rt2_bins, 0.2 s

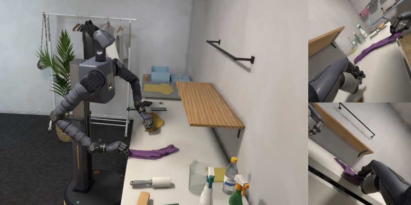R 311 -254 125, 80 14 -59, 58 11 81, 0, tips 13 47 120, 21 58 126, 4 58 124, -13 53 122, -27 54 109. L 382 57 158, 26 -28 -92, -62 68 -39, 0, tips 15 -48 117, 26 -51 126, 4 -46 124, -13 -51 122, -28 -53 109. Base. Camera 683 -1699 1042, -14 93 -35, 98 17 6

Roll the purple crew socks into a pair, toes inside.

0 129 128 132 125 145 128 255 128 128 128 128 128 128 128 127 128 128 128 128 128 128 128 128 128 128 128 128 128 255 128 128 128 128 128 128 128 128 128 128 128 128 128 128 128 128 128 128
